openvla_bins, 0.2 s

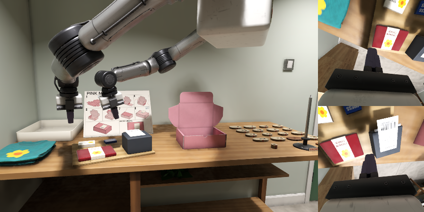R -199 43 914, 17 91 38, 89 -31 34, 0. L -370 56 832, -7 96 27, 90 -6 43, 0. Base. Camera 366, 1 -99 -15

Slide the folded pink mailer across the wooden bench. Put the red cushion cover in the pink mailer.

128 136 129 128 128 128 0 128 135 129 128 128 128 0 128 128 128
